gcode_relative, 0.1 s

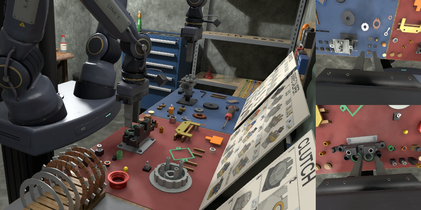R 338 -56 84, 0 0 -100, 0 -100 0, 31. L 378 332 223, 0 0 -100, 0 -100 0, 19. Base. Camera 687 -714 411, -36 87 -34, 91 40 8

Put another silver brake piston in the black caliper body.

T1 G91 G1 X0.9 Y-10.3 Z11.1
T2 G91 G1 X0.1 Y-9.2 Z-9.0 A0.0 B0.0 C0.0 S32.9
